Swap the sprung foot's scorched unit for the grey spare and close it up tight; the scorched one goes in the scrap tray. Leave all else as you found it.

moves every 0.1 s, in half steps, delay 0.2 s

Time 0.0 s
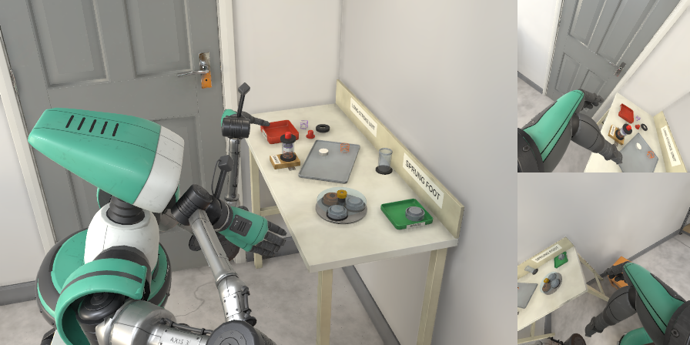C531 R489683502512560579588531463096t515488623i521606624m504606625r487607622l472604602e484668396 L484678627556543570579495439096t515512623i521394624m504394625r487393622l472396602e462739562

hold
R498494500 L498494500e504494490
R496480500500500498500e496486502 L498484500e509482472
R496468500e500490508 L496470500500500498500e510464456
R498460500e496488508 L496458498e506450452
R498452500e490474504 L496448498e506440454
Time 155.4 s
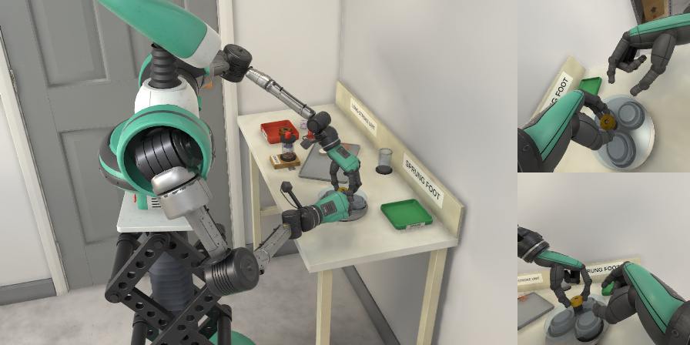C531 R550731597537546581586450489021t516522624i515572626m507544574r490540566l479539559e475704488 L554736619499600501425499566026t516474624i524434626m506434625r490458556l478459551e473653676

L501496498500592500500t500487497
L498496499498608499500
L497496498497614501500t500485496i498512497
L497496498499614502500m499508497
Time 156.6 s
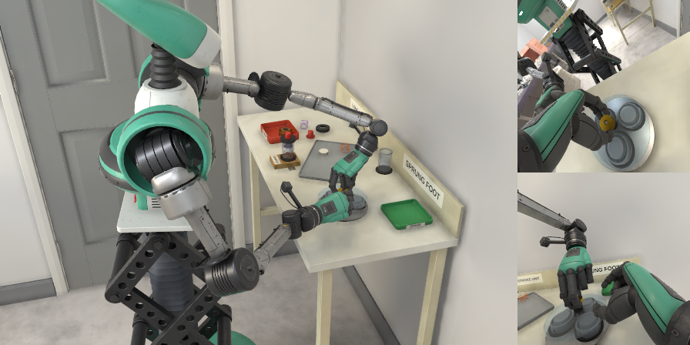C531 R550731597537546581586450489021t516522624i515572626m507544574r490540566l479539559e475704488 L554736619500600500593500537026t515475624i524434626m506435625r490457556l478458551e503661637

Lt502486497i499509498
hold
R499502504 Lt501493499i499505499m500504499
R504508512 Lt500499500i500501500m500501500
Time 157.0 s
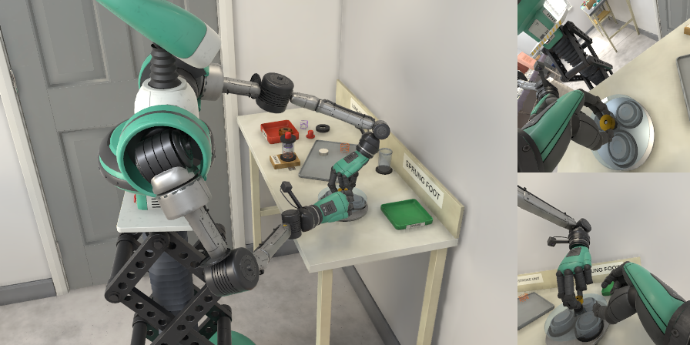C531 R550731597537546581586450489021t516522624i515572626m507544574r490540566l479539559e475704488 L554736619500600500596500527025t515474624i524434626m506434625r490457556l478458551e503661634

R506516520 L499498504500496500500t500501500i500499500m500499500
R508522524 Lt500502500i500498500m500498500
R506524523 L501500503500486500500t501502499i500498499m500498499
R505522515 L502500501500464500500t500503499i500497499m500498499
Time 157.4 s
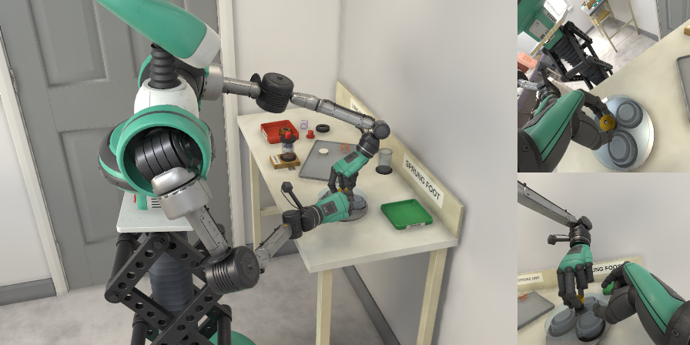C531 R551733599537546581586450489021t516522624i515572626m507544574r490540566l479539559e475704491 L554736619500600500596500527028t514475625i524433626m506433626r490457556l478458551e503661634

R502520504 L501500503500436500500t500506500i500492499m500493499r500501502l500501501
R500514500 L501500503500408500500i500493500m500493500r500502506l501502505e463500586
R498510499 L499500502498392499500r500501504l500502504
Rt499499500 L497498501497384501500t501501500m500499500r501503504l501502504
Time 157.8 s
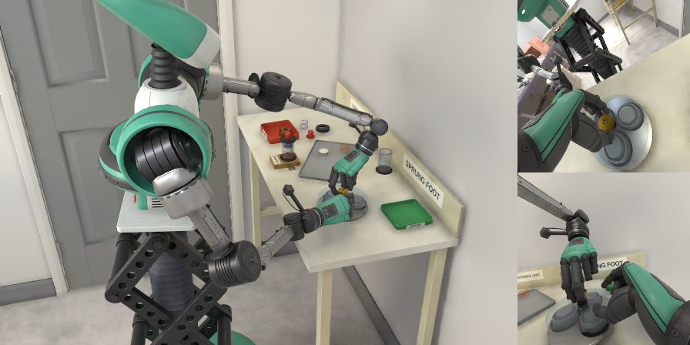C531 R552738602537546581586450489021t516522624i515572626m507544574r490540566l479539559e476705496 L554736620500600501583500556038t514480624i524427625m506427625r490458557l478459551e500662644

L500496500497384501500r501502504l501501504e422496607
L503496499497384501500m500501500
Rt498497501 L503498499498386499500r500500502l500499503
Rt497496501 L502498501498392499500r500500502l500500502
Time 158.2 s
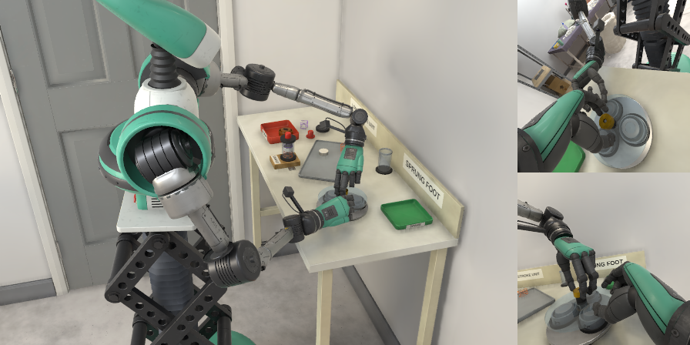C531 R552738602537546581586450489019t517524624i515572626m507544574r490540566l479539559e476705496 L554736620500600501527499596043t515482624i524424625m506424625r490461562l479461556e489662660

L500498500498400499500r499499501e446468548
Rt497495501 L500498500498414499500r500499501
Rt496495501 L499498497498428499500r500499501
L498500496497434501500
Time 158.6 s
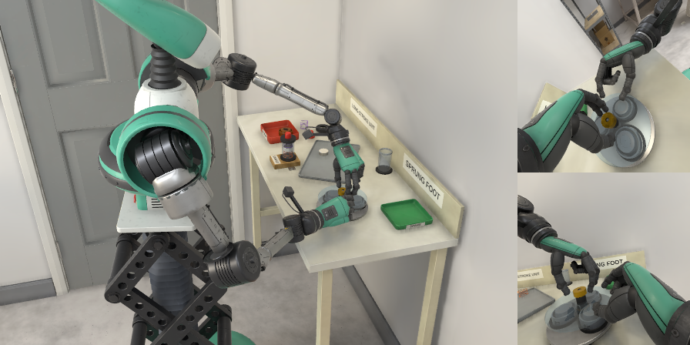C531 R552738602537546581586450489019t516524624i515572626m507544574r490540566l479539559e476705496 L554736620499600501453498588042t515482624i524424625m506425625r490461565l479461559e475657674

Rt496495500 L499500497497436501500
L500500500500434500500
Rt496495500 L499500502500432500500
R500502500 L500500500500426500500
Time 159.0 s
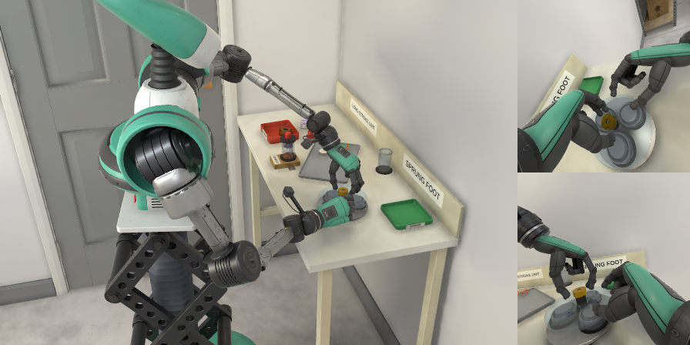C531 R552738602537546581586450489020t516523625i515572626m507544574r490540566l479539559e476705496 L554736619499600500417499555042t515482624i524424625m506425625r490460566l479461560e472653677

L500500500500410500500
Rt496494500 L502500501502394501500
L502500501502386501500
L500502500502384501500
